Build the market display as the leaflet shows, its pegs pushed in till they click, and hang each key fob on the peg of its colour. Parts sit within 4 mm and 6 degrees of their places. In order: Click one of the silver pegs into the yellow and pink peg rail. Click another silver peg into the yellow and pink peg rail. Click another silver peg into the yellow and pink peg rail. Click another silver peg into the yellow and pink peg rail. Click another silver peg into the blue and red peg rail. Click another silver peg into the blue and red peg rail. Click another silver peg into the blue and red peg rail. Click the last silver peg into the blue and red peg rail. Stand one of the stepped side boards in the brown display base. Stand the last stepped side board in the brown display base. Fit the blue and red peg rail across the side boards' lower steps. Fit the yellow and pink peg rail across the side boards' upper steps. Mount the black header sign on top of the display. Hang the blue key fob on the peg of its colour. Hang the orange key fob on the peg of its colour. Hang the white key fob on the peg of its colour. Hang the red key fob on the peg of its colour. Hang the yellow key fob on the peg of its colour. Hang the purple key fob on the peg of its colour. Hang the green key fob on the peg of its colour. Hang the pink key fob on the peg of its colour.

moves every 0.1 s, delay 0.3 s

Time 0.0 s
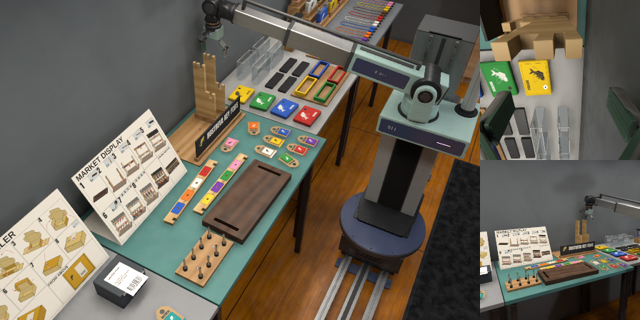C543 R473770707500600500412500548096e496718699

hold
R500496498
R499491495
R499479485
R499468474500500500460
R502461459500500500460
R505460444500500500460
R509469432500500500460
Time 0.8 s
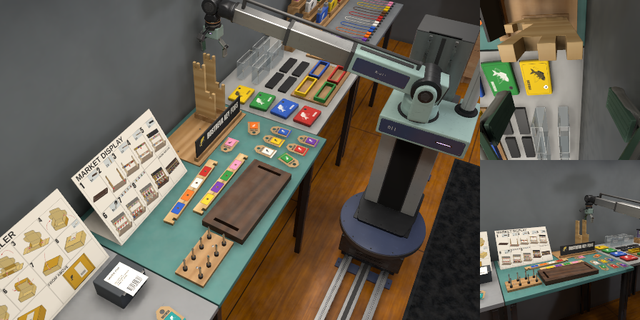C543 R473767705500600500412500548096e496714696

R513481425500500500463
R516495422
R518507421
R519516422
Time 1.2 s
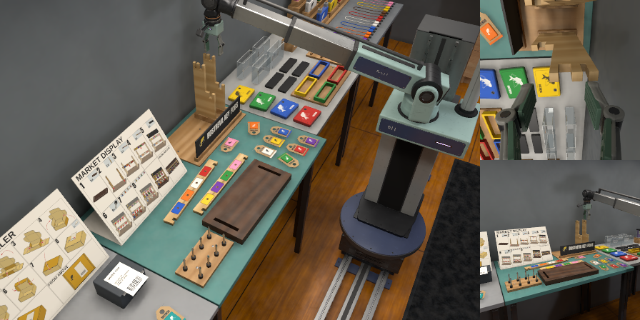C543 R474756691500600500412500548056e497706685

R519522423
R519527424
R519529425
R519532426
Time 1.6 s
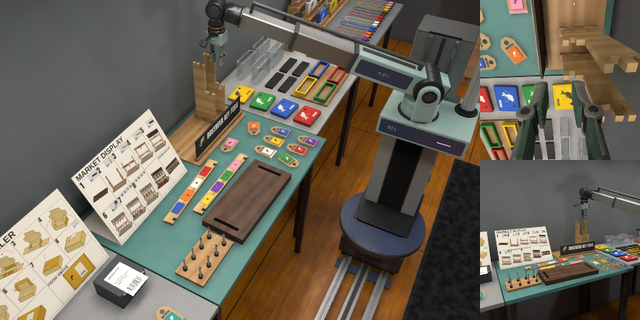C543 R479756667500600500412500548026e503706663

R519533427
R519535428
R519535428
R518536428
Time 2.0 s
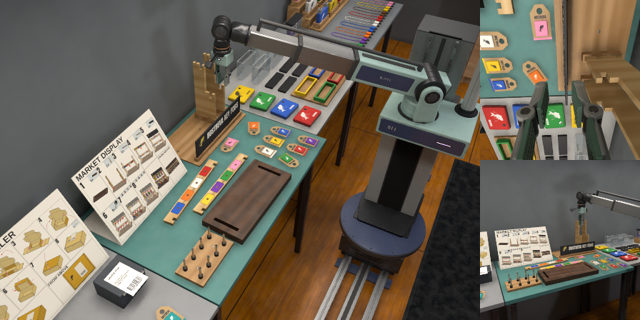C543 R485765643500600501412500548026e509714642

R518537428
R518537428
R518538428
R518538428
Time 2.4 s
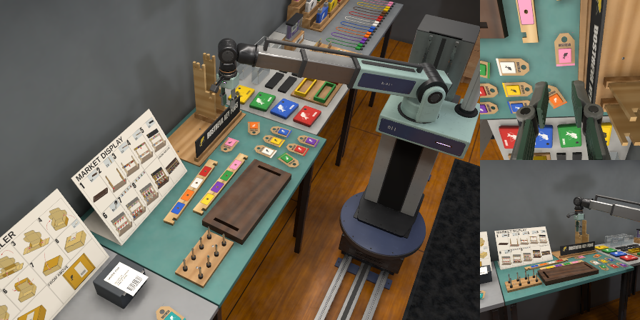C543 R491776621500600501412500548026e515724622

R517539429
R517539429
R516539429
R516537432
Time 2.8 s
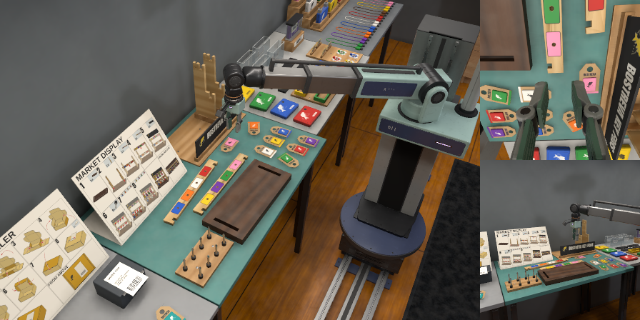C543 R496788599500600501412500548026e521734603

R515535437
R512529448
R509522460
R506515473
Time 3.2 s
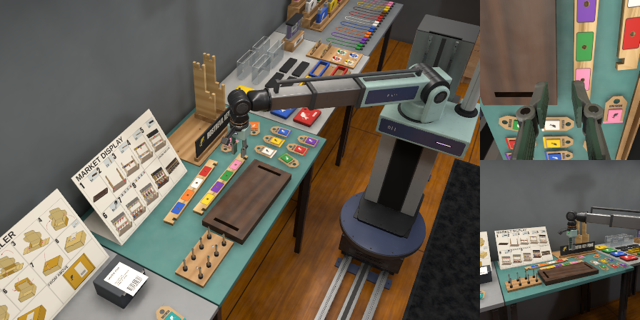C543 R501800576500600501412500548026e525745584

R504509483
R502505491
R501503496
hold
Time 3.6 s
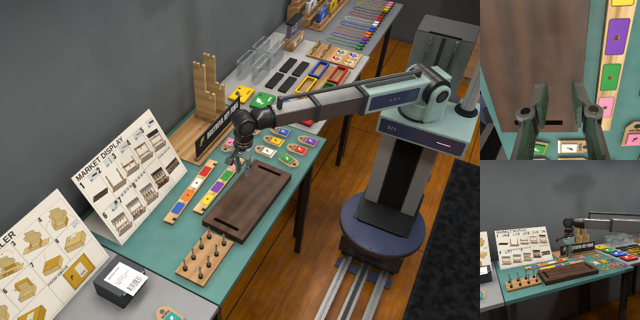C543 R505808562500600501412500548026e528752571

hold
hold
B501500500
B508500500
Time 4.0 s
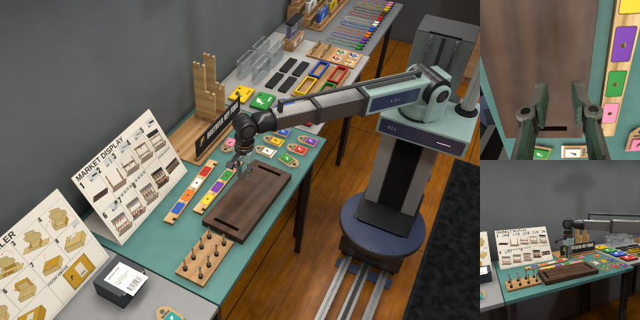C543 R505809560500600500412500548026e529753569

B520500500
B534500500
B546500500
B556500500
B563500500
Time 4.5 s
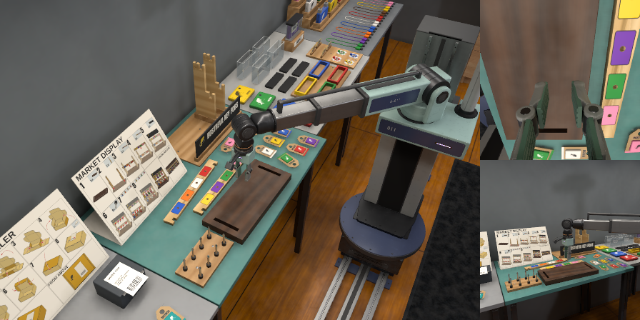C543 R504809557500600500412500548026e527753567

B567500500
B567500500
B564500500
B558500500
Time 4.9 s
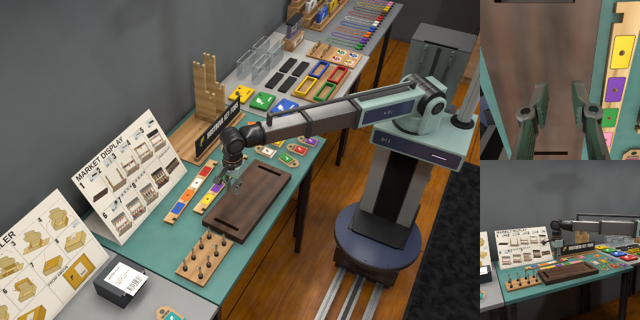C543 R494809538500600500412500548026e517753548

B549500500
B538500500
B525500500
B511500500
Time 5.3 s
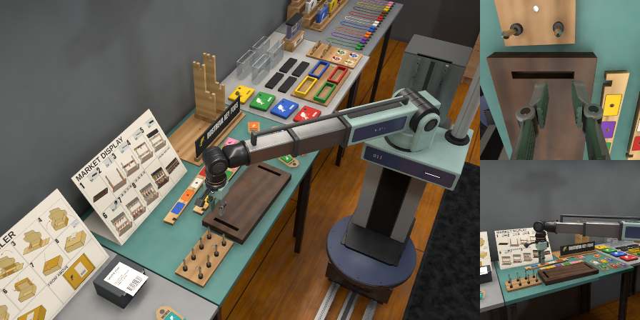C543 R481809515500600500412500548026e504753525

hold
hold
hold
hold
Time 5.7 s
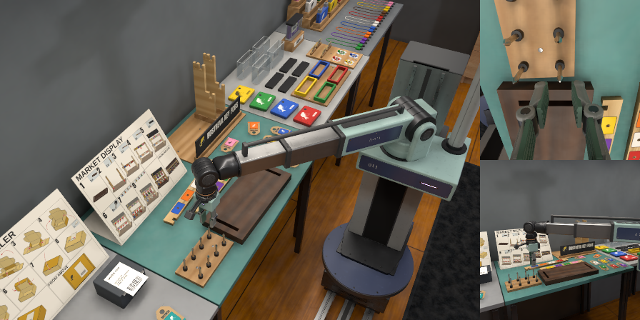C543 R475809505500600500412500548026e498753514

hold
R500506500
R500512499
R500522499
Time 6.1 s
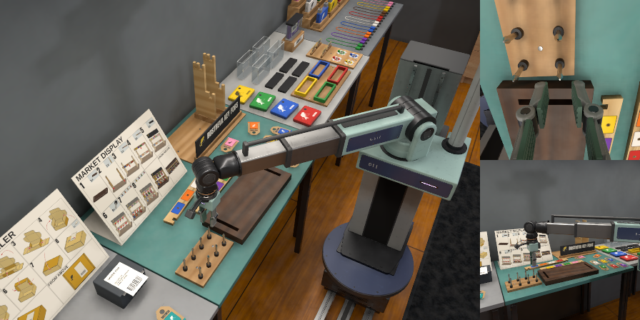C543 R475809505500600500412500548026e499753515

R500528499
R499532499
R499533500
R500529500
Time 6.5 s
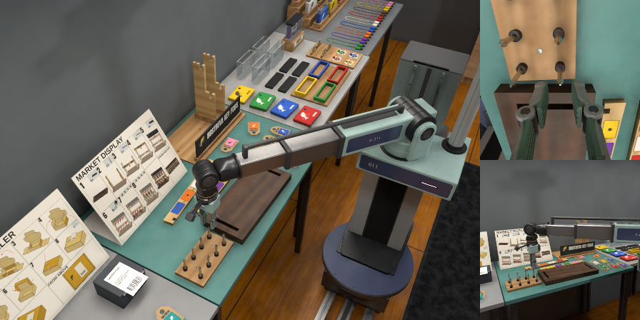C543 R475813505500600500412500548026e498756515

R500524500
R500517500
R500510500
R500505500
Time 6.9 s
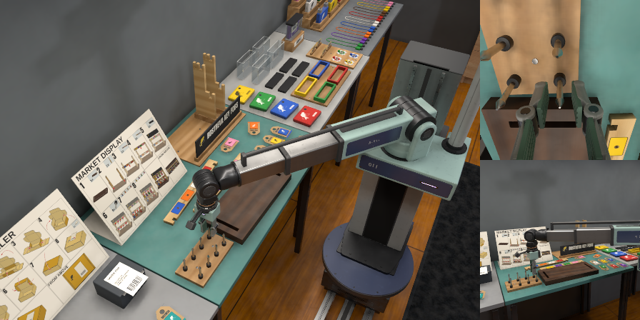C543 R475823505500600500412500548026e498764514

hold
hold
R500500500500500500474
R500500500
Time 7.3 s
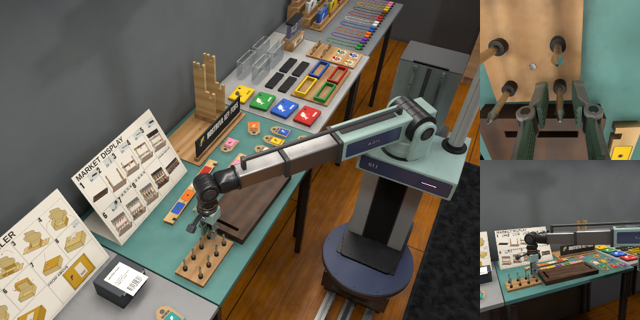C543 R475826505500600500412500548026e498768514

hold
hold
hold
hold
hold
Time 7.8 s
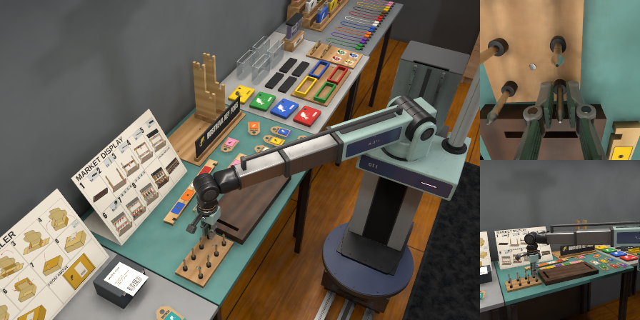C543 R475826505500600500412500548007e498768514

hold
R500494500
R500487502
R503476511500501500500
R506470524500502500500
R511469544500504500500
R515473560500505500500
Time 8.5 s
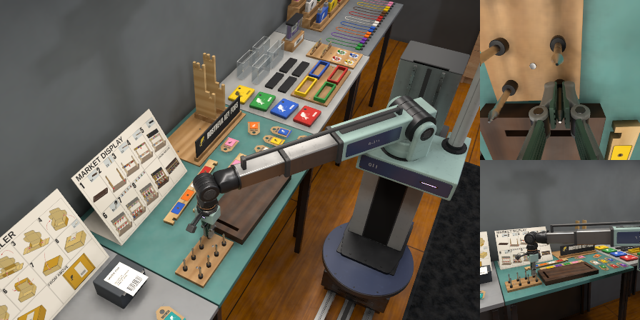C543 R475825505500600500412500548006e498767514

R518479572500505500500
R519484578501505500500
R520490580501504500500
R520493580501504500500
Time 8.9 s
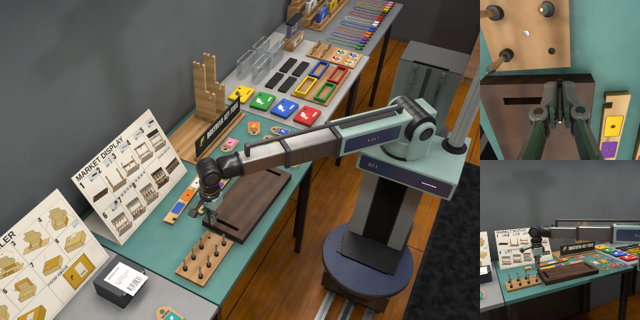C543 R478816515500600500414500551006e501759524

R520495581500505500500
R520497581500505500500
R520500581500506500500
R520503581501506500500
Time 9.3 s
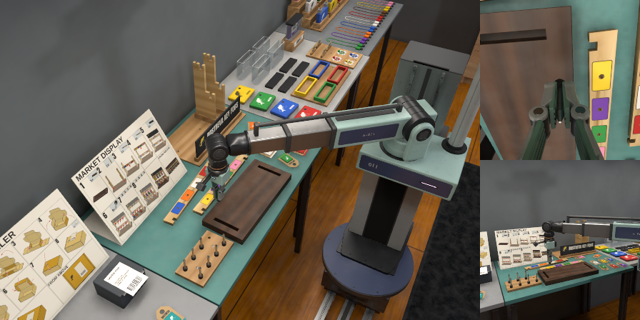C543 R484812540500600500417500555006e508756545

R519507580501507500500
R519511579501508500500
R517517573500509500500
R515521564500509500500
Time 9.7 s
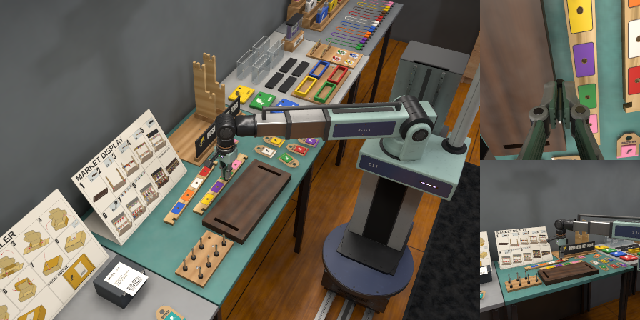C543 R490812565500600500420500560006e515755567

R511523549
R508521534
R505516520
R503511510
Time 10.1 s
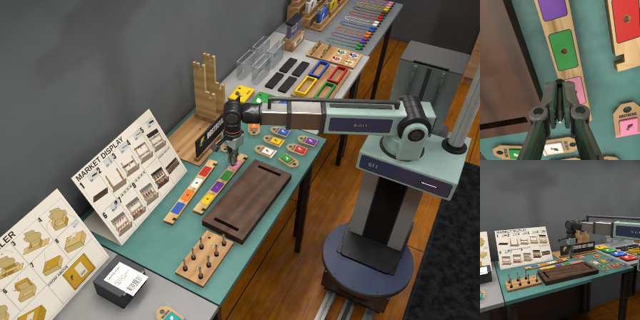C543 R495816588499600499426500567006e520759587

hold
hold
hold
hold
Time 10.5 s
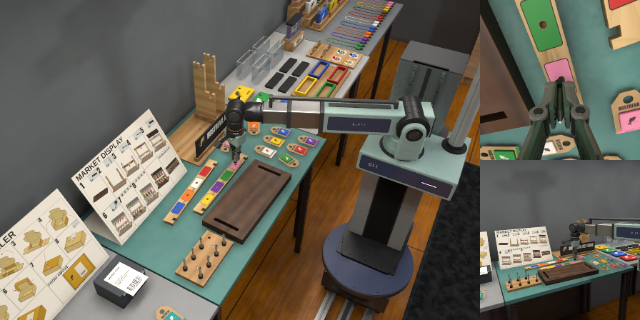C543 R497822597500600500428500569006e522764594

R499500500
R499501501
R499502501
R500503501
R500504500
R500504500
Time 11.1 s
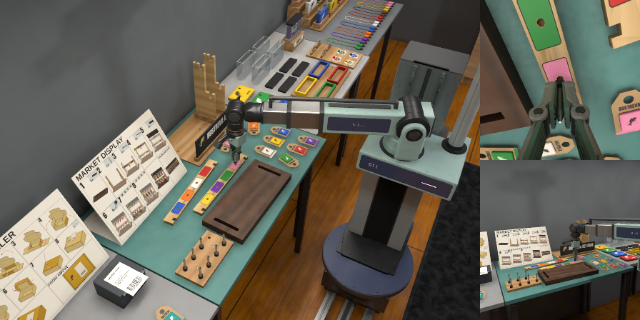C543 R497823598500600500428500569006e522764595

R500505500
R500505500
R500506500
R500508500
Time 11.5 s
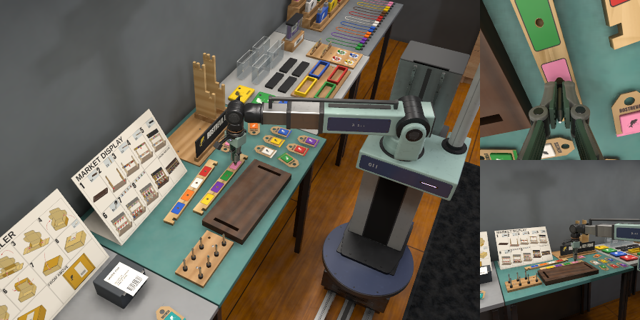C543 R497824598500600500428500569006e522765595

R500509500
R500510500
R500511500
R499512500
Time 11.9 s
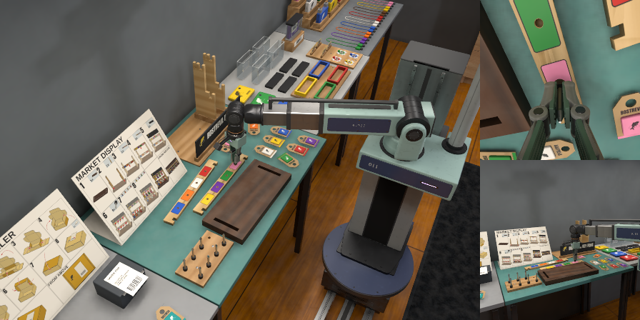C543 R497825598500600500428500569006e522766595

R499514500500500499500
R499515500
hold
hold
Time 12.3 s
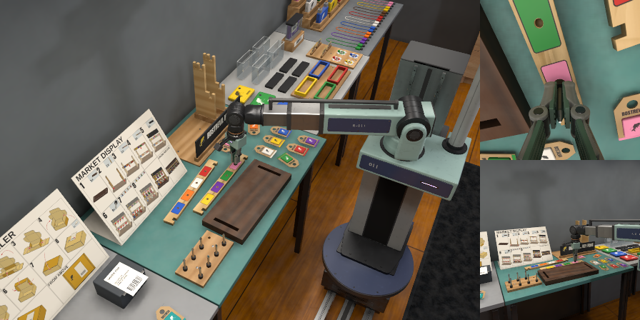C543 R497826598499600500428499569006e522767595

R500511500
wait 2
R500505500
R500500500
R500499500
R500499500500500500520
